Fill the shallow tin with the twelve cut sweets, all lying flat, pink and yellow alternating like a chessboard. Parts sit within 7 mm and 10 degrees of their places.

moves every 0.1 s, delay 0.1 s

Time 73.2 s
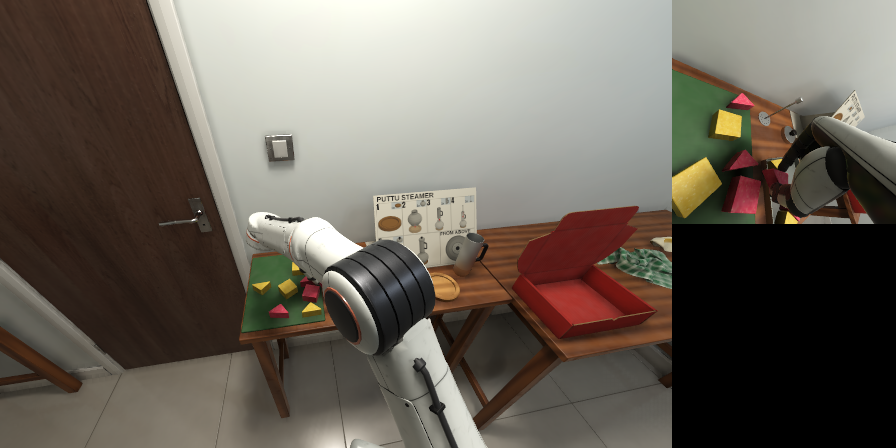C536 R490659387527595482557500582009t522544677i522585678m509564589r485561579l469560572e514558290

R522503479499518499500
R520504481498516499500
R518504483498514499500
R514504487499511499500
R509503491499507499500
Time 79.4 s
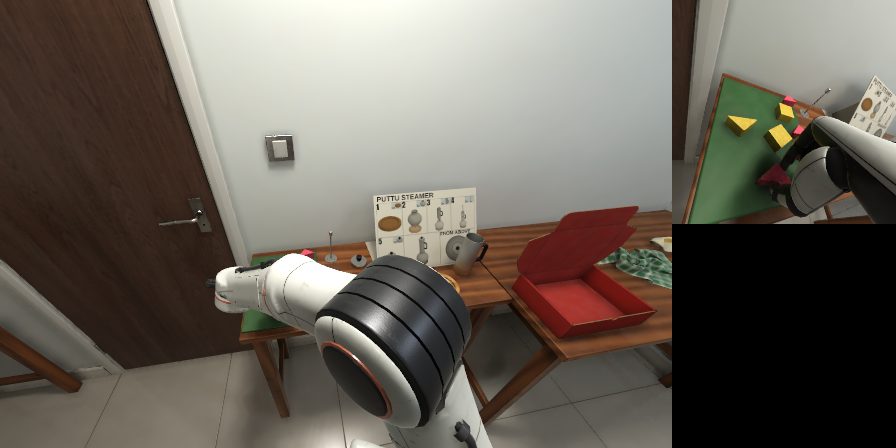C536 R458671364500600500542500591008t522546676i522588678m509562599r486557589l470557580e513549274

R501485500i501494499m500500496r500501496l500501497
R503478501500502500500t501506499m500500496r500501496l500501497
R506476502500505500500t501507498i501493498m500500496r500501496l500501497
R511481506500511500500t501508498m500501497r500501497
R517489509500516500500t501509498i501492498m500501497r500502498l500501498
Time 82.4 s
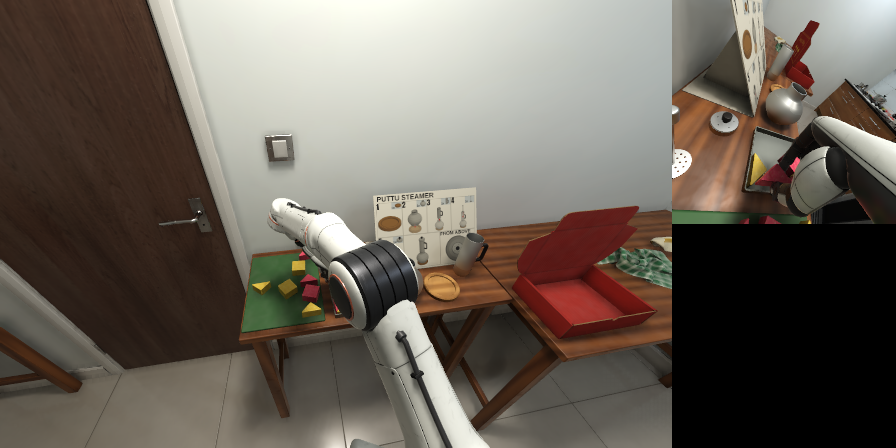C536 R500663387501600500598499479008t522546676i522588678m510563590r486561580l468560572e514568302

R500504498
R500509498
R501513499
R500515500
R499513501
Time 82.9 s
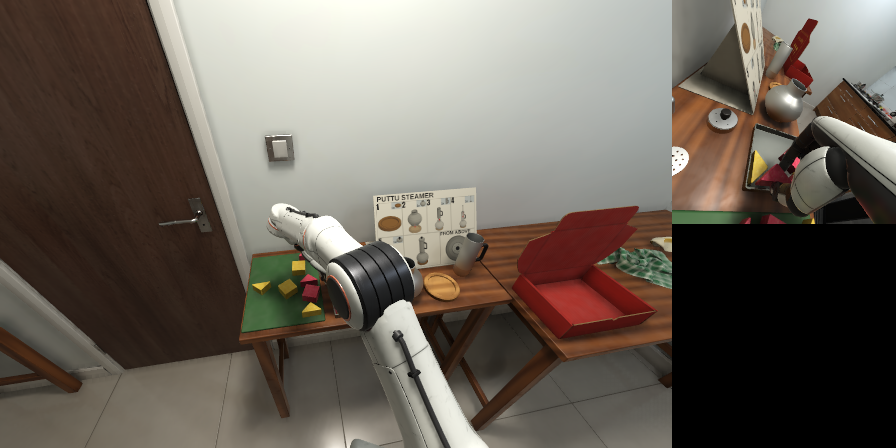C536 R500667386502600500598498478008t522546676i522588678m510563590r486561580l468560572e513570303

R499509501t502510498i501491498m499501499
R500504500
hold
R501499499
hold
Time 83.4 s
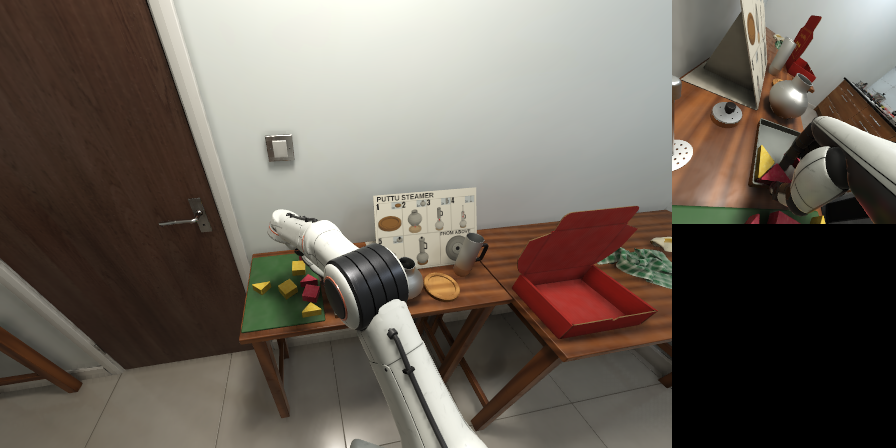C536 R499672387502600500598498478008t522546676i522588678m509564589r486561580l468560572e512572305

hold
hold
Rt501505499i501495499
R500500499t499500500i500499500
Rt500499500i500501500
R501499499t500498500i499501500
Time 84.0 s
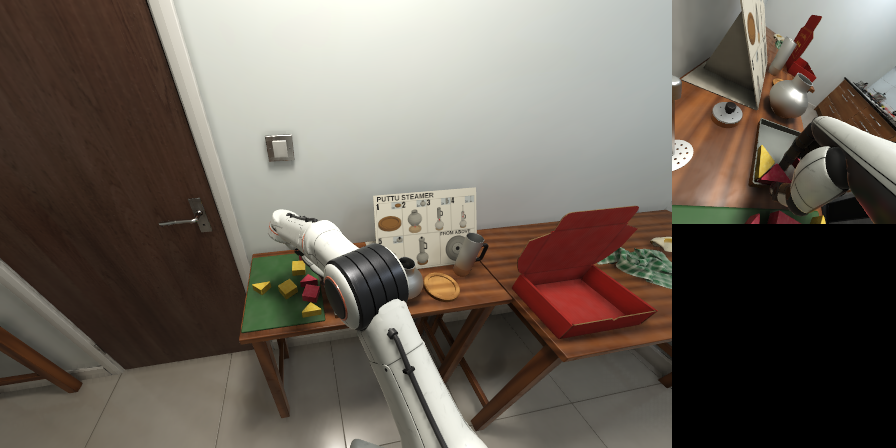C536 R499672387502600500598498478010t522545677i522589679m509564589r486561580l468560572e512572305

R501493499t501498500i500502500
R499486498t501497500i500503500
R488480495t500492500i500508500m500498506r500497504l501497503
R476480491500499500500t499487500i499512500m500499505r500496505l500498504
R466488488t499484500i499515500m500498510r500498508l501497508
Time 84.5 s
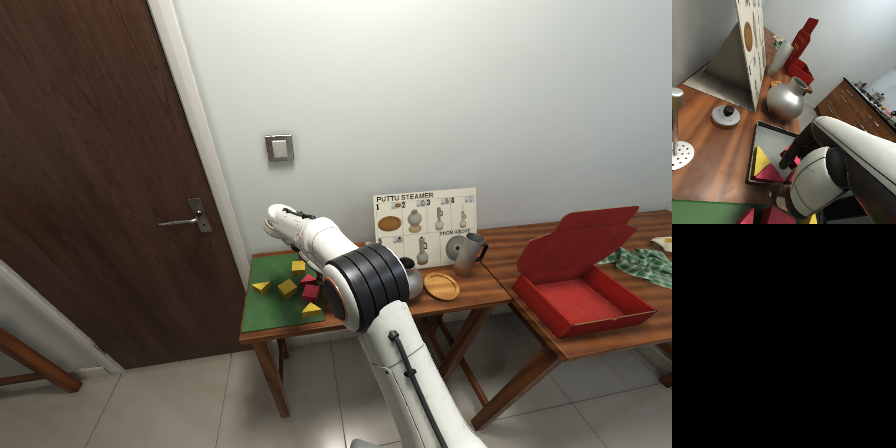C536 R496666386502600500598498478019t522538677i522596679m509563592r486559582l469558574e512571304

R463497488499498500500t500488500m500500506r500499505l501500505
R469503489i500506499m500500508r500500503l501500503
R480505492m500500506r500500503l501500502
R491504496500499501500t500499500r500500503l500500502
Rm500500502r500500503l500500502
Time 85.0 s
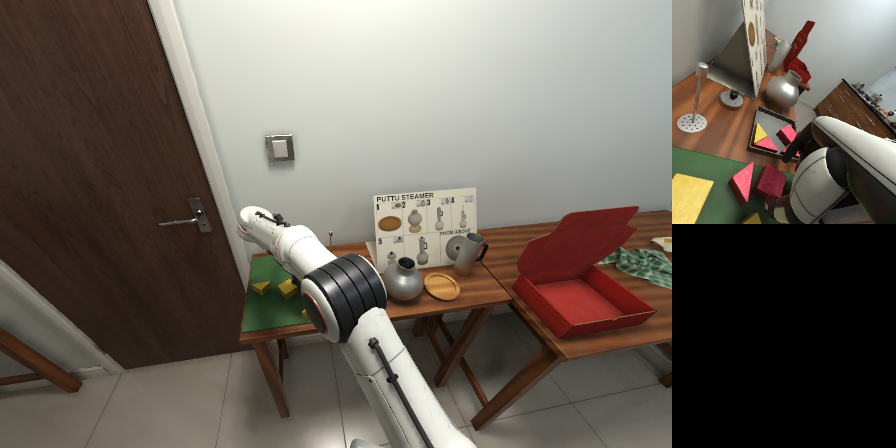C536 R480666381502600499598498480040t522524677i521609678m509562604r486557590l469556581e505575302

Rm500500501r500500503l500500502
hold
R500500498t500504500i500498500r500500502l501499502
R500504498t500506500i500496500
R501509497t500506500i500496500
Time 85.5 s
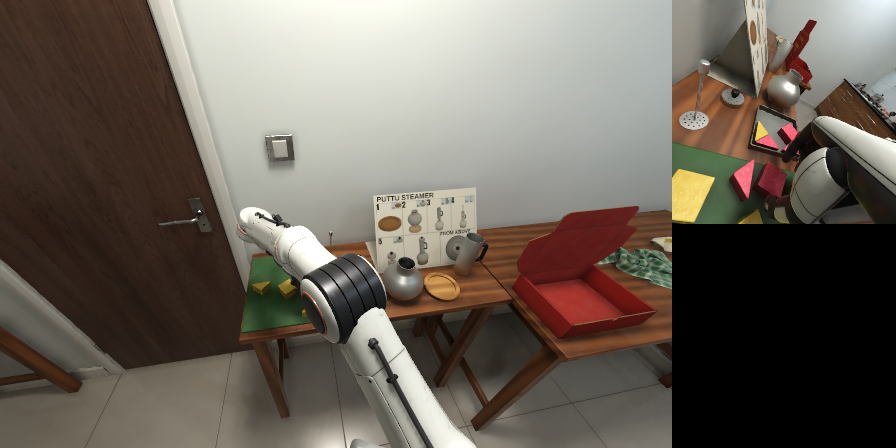C536 R480666381501600499598498481038t522526677i521608678m509562605r486557594l470556584e504575302

R501512498t500505500i500496500
R501511498t500505500i500496500
R501506499t500504500i500496500
Rt500504500i500496500
R501499499t500504500i500496500
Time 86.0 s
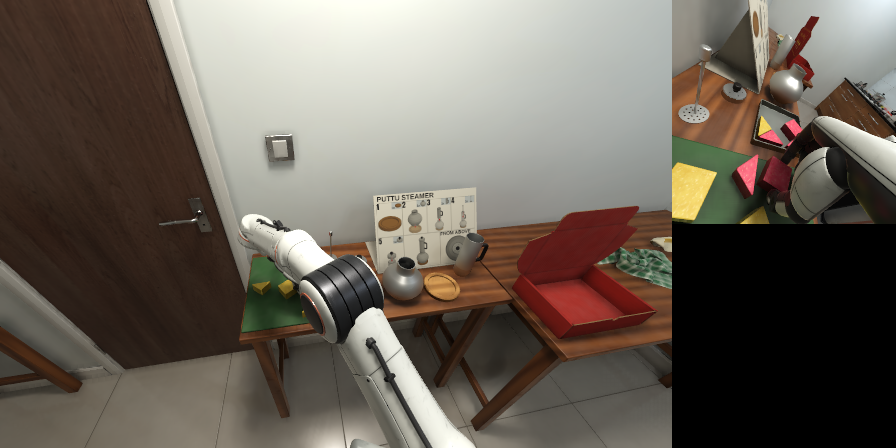C536 R480671381502600499598498481027t521533677i522602678m509562605r486557594l470555585e504576303

Rt500501500i500499500
Rt500505499i500496500m500500498r500500498l500500498
Rt501509498i501492499m500499495r500500496l501500496
Rt501509498i501491498r500500496l501501496
R500498499t501511498i501489498m500500495r500500496l501501496
R500492499m500500495r500500496l501501496
R501485499m500500496r500501496
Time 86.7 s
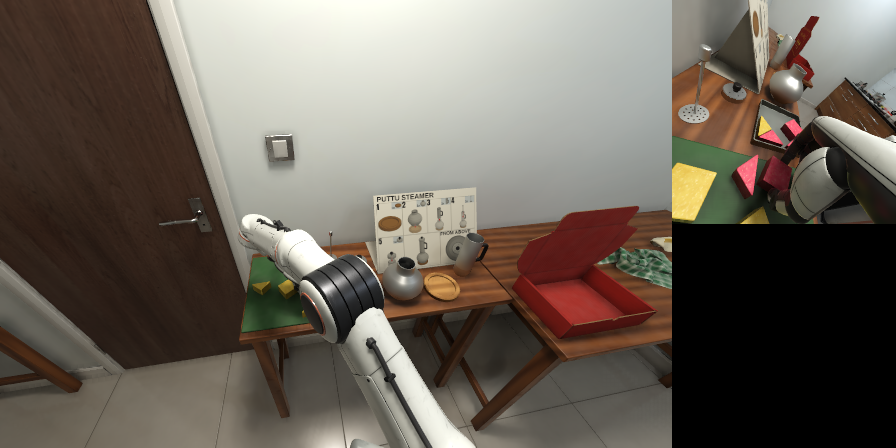C536 R480671381501600499598498481024t521535677i522601678m509561600r486557589l470556580e504576303

R502479499500498500500m500500496r500501496l500501497
R505476500500495500500m500500496r500501496l500501497
R510480502500490500500i501490498m500500496r500501496l500501497
R516488504500485500500m500501496r499501496l500501497
R520493505500483500500
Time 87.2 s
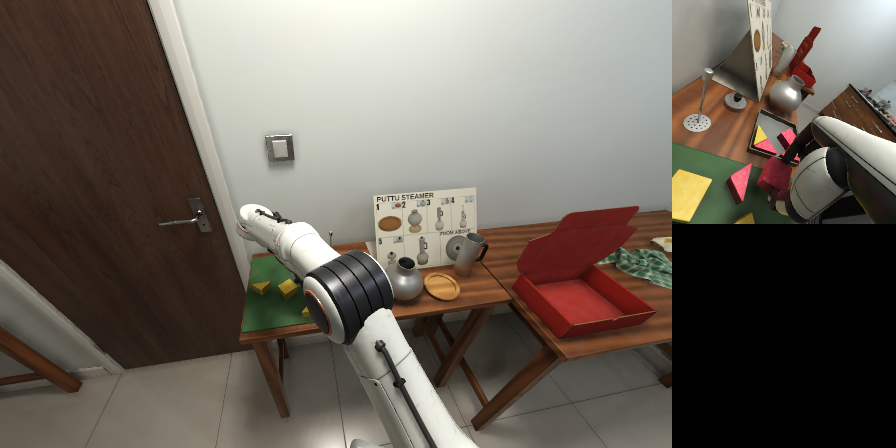C536 R482662381501600499599499489024t521535677i522601678m509561592r486558583l470558575e507570299

R521493505501482500500m500502498r499502498l500501498
R520494505501482499500
R520496505501482499500
R521497506501482500500
R522497505500482500500
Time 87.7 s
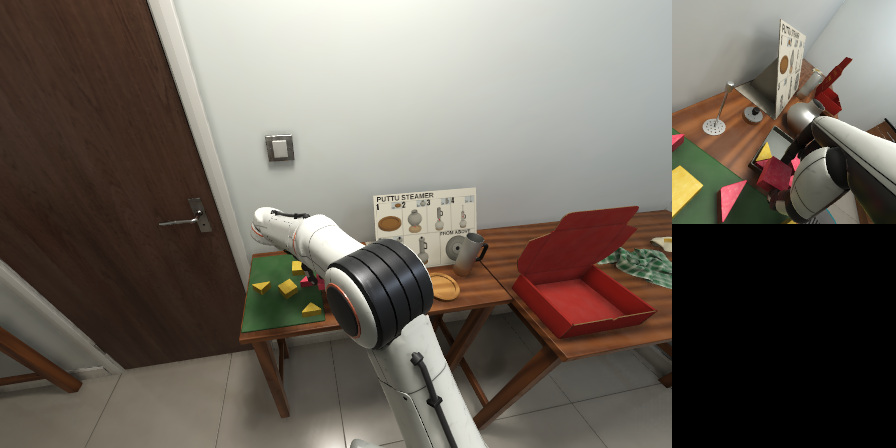C536 R493659385502600500597498523026t521535677i522601678m509564589r485560580l469559572e515559292

R521498505500482500500
R520500505501482500500
R521500505501482500500
R521500505501482500500
R521501506501482500500
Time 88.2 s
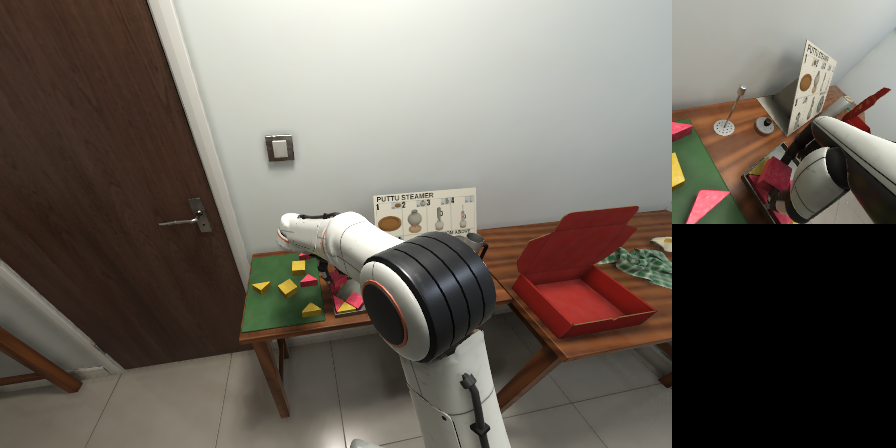C536 R504660389501600500583499555026t521535677i522601678m509564589r485560580l469559572e524550285

R520503505501483500500
R518504504501484500500
R515504503501486501500
R511503502501490501500
R508503501501493500500
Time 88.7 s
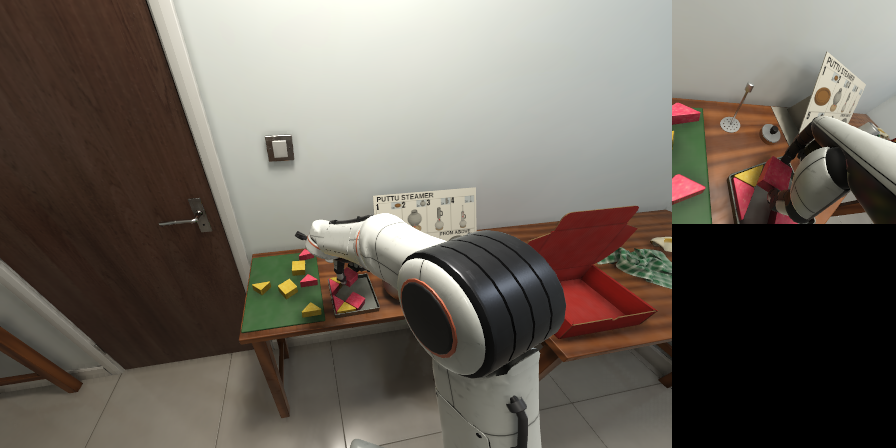C536 R514662392501600500562499579026t521535677i522601678m509564589r485560580l469559572e532546280

hold
hold
hold
R501499499
hold
R501500498501501500500
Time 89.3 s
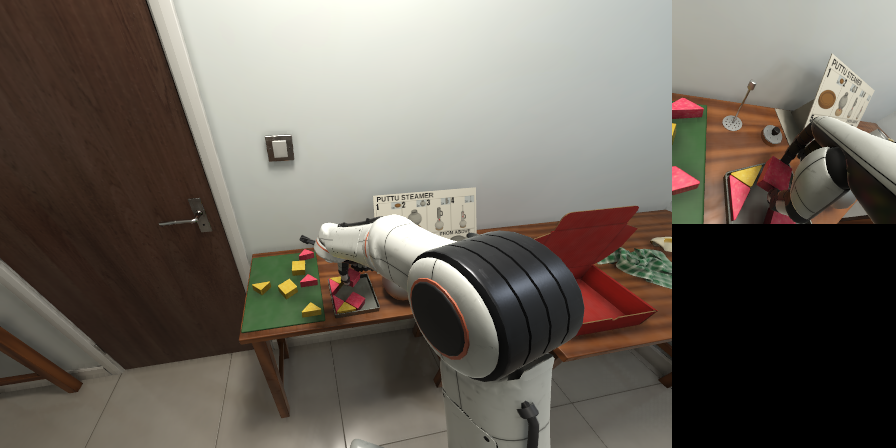C536 R516663392501600501557498582026t521535677i522601678m509564589r485560580l469559572e533545279

R501500496502502501500
R501504497
R501509498
R500514499
R500515500
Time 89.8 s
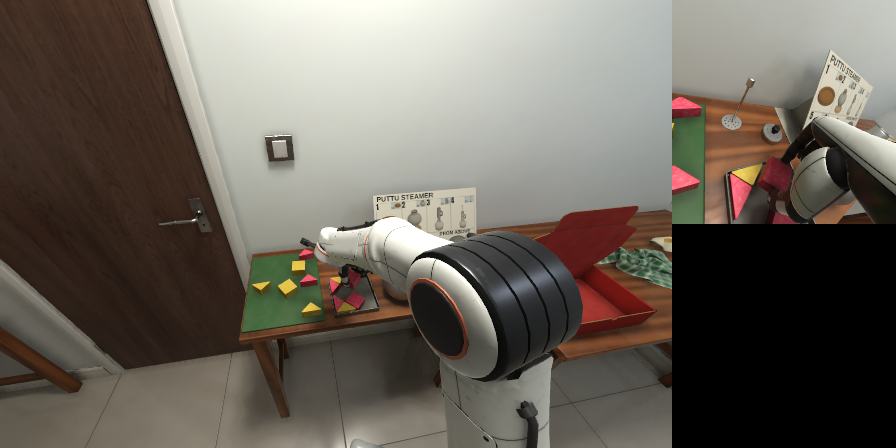C536 R516666392500600503558498581026t521535677i522601678m509564589r485560580l469559572e533546279

R500514500
R500511500
R500505499500500500500
hold
hold
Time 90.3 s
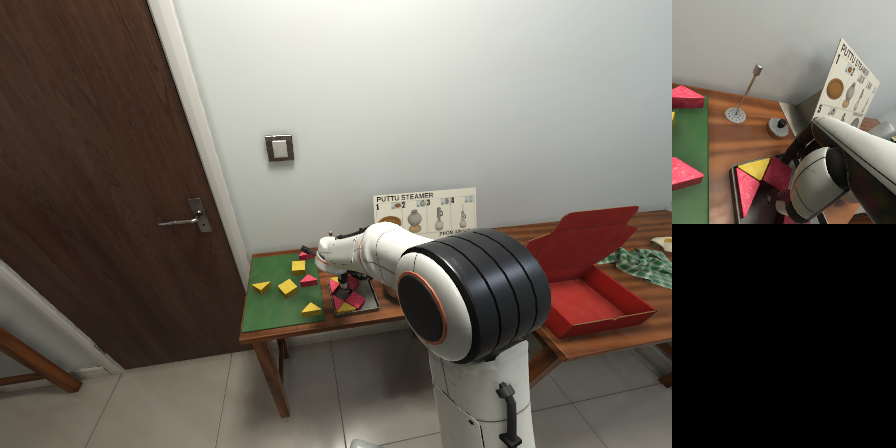C536 R515673392500600502558498581026t521535677i522601678m509564589r485560580l469559572e531548283

R501499499t500508499i501492499
Rt500503500i500497500
Rt500499500i500501500
Rt500499500i500501500
R501493499t500498500i500502500
R499487498t500498500i500502500
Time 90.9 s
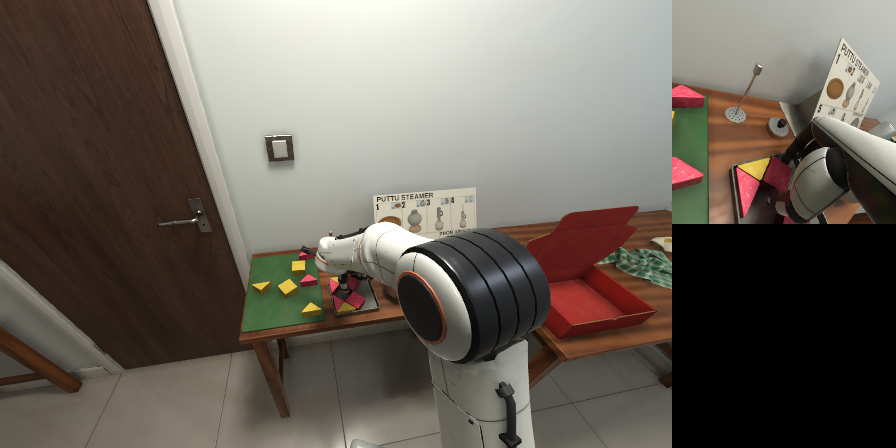C536 R516672392501600502558498581028t521533677i521603678m509564589r485560580l469559572e531548283

R491482492499496499500t500494500i500504500m500499502r500499502l500499502
R481481484498492497500i500502500m500499508r501496504
R471484476497489496500m500497510r500498508l501497507
R463489470496487495500m500499510r500499506l501499504
R460494467496486494500m500500508r500500504l501498507
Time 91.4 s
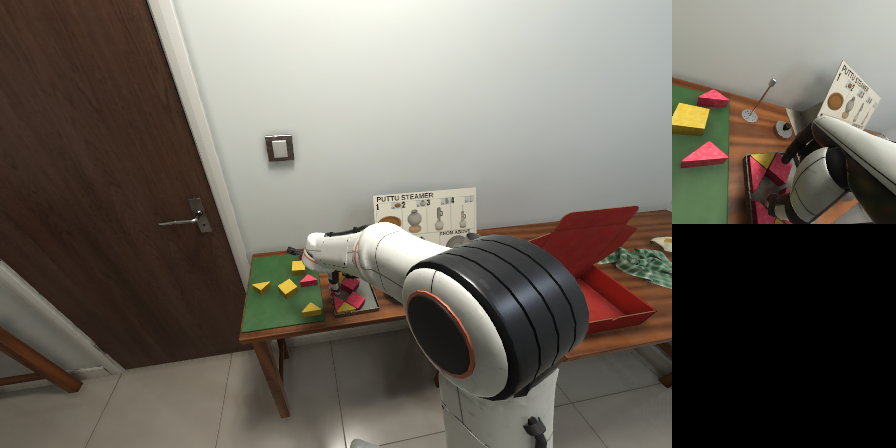C536 R506664384505600500547498588034t521527677i521606678m509561598r486557586l469557577e531545276

R460497468496486495500r500500503l501499506
R464501470496487496500r500500503
R468502473497488496500m500500501r500500503
R476504479498491497500r500500503l500500501
R484505486498494498500r500500503
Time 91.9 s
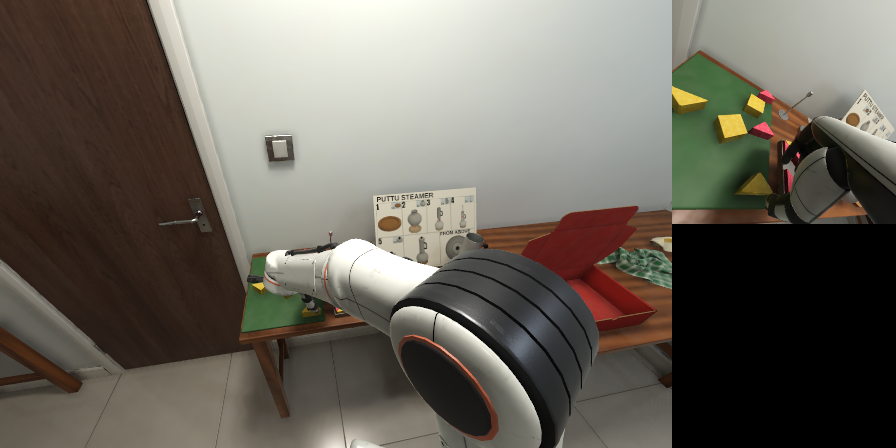C536 R486664368516599498524498597035t521527677i521606678m509561605r486557591l470556584e527543269

R493503493
R498500498499499501500
hold
R501500499
Rt500504500i500497500
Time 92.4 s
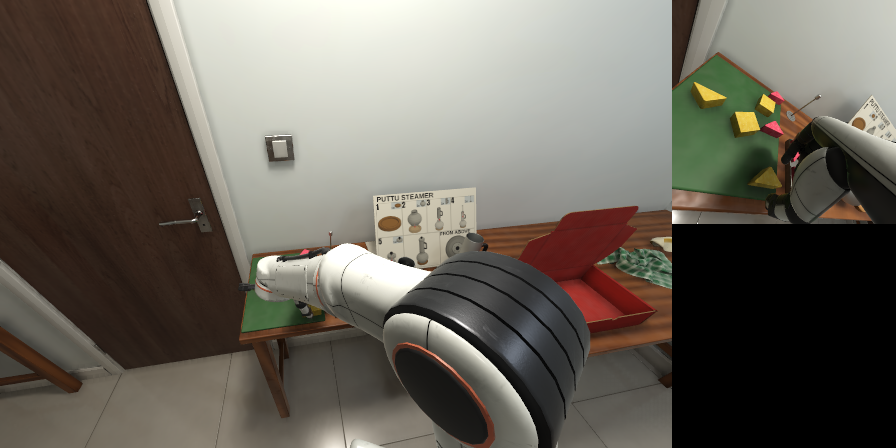C536 R483665366517598497520500598035t521527677i521606678m509561605r486557594l469556584e526543269

R501501500t500507500i500494500
R501502500
R501502500t500506500i500494500
R501502500t500505500i500494500
R501502500t500505500i500494500
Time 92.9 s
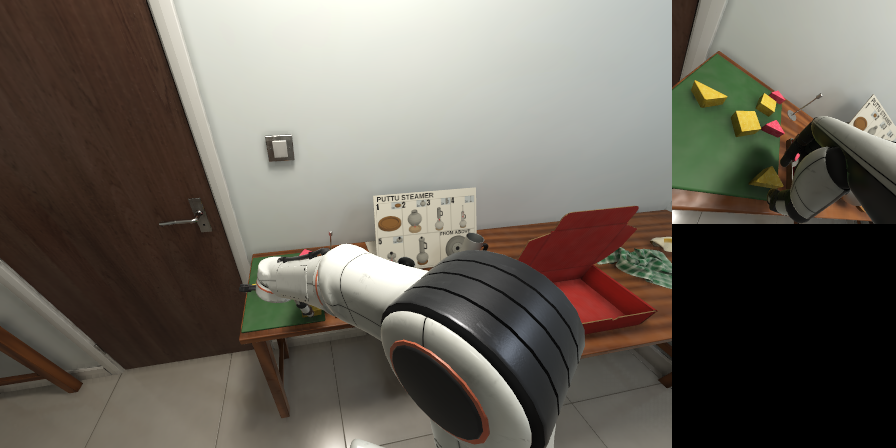C536 R483666366517598497520500598023t521535677i522599678m509561605r486557594l469556584e525543269

R501502500t500505500i500494500
R501503499t500506500i500494500
R500504499t500506500i500494500
R500507499t500506500i500493500
R501510500t500506500i500493500
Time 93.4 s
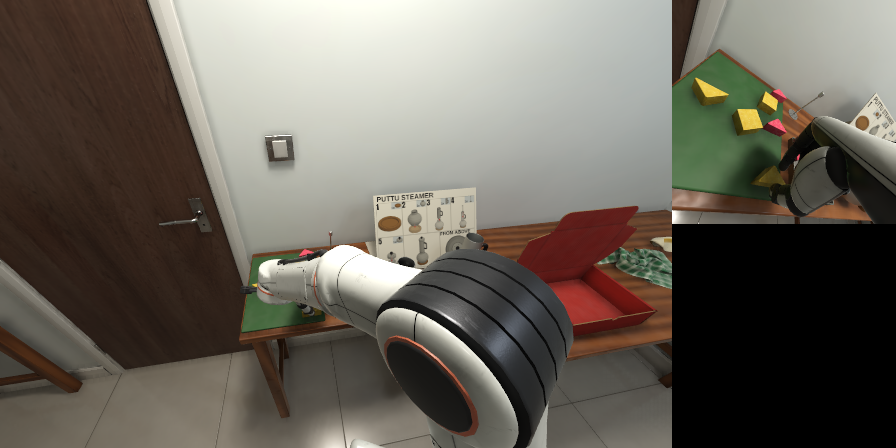C536 R483668366517599497521500598010t522544677i522589679m509561605r486557594l469556584e525544270

R501508500t500501499i500496499
Rt501505498i501495498r500500499
Rt501508497i501493497m500500496r500500496l501501496
Rt501509498i501494498
Rm500500495r500500496l501501496
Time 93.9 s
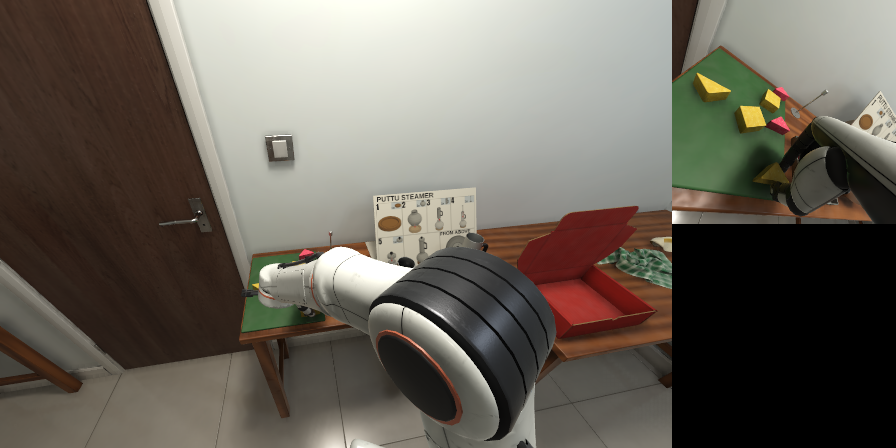C536 R483671366517599497520500598005t522547676i522585678m509562603r486557591l470556582e524545271

Ri501494498m500500495r500500496l501501497
Ri501493498r500500496l501501497
R501499499m500500496r500501496l500501497
Rm500500496r500501496l500501497
R501498499t500508498m500500496r500501496l500501497
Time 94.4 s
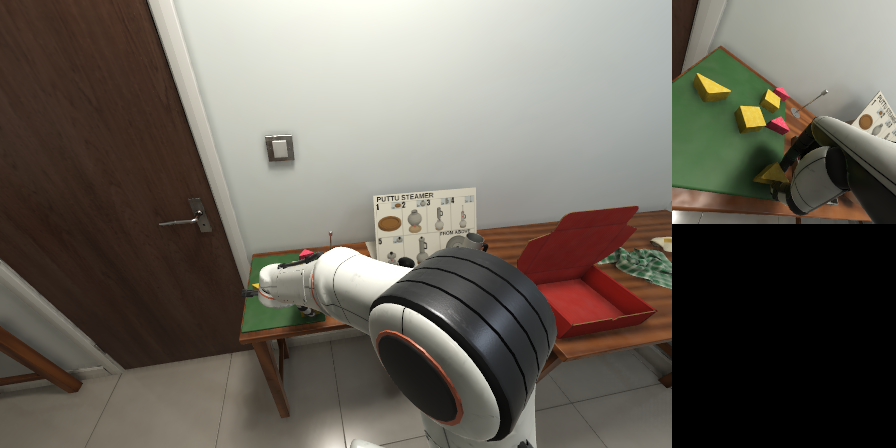C536 R483671366517599497520500598005t522547676i522585678m509562596r486557585l470558577e524545271

R501492499i501492498m500500496r499501496l500501497
R501486499m500500496r499501497l500501497
R504478500t501509498m500501497r499502498
R511475501m500502498
R527478503
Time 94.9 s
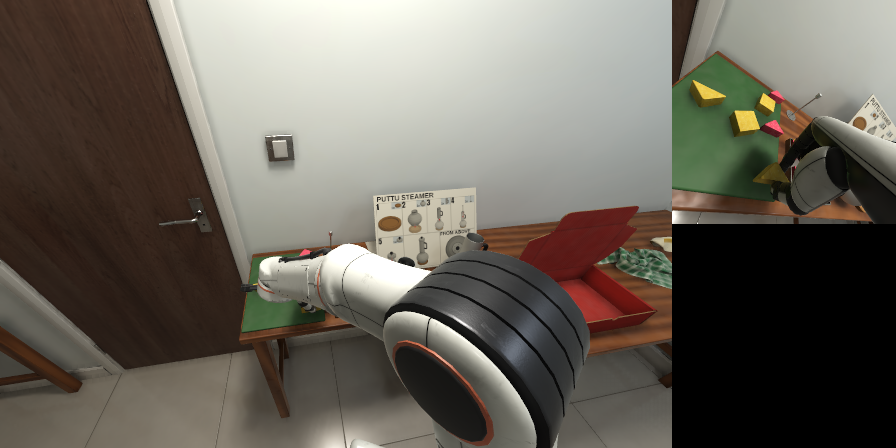C536 R485664366517599497520500598005t521547676i522585678m510563590r486559580l469559572e526543269

R542486504i501491497r500502499
R550492505t501509497
R552496505
R552499505
R550502504
